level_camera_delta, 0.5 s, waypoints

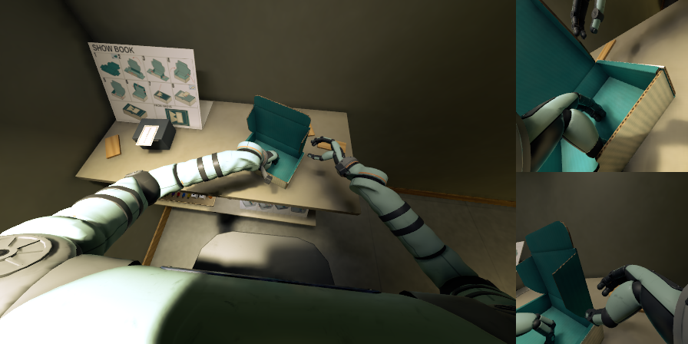R 183 485 352, -76 52 39, 34 -19 92, 35, tips 13 16 104, 18 65 105, 3 63 104. L 42 587 339, 1 100 0, -64 1 -76, 44, tips 13 -11 104, 18 -68 105, 3 -68 105. Base. Head 6 56. Camera 602, -1 88 48, 100 1 0

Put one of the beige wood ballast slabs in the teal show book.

R531481474499500500497t500501500i500496500m500498501 L499513500500499501504t500502501i500499500m500499501 B500500500
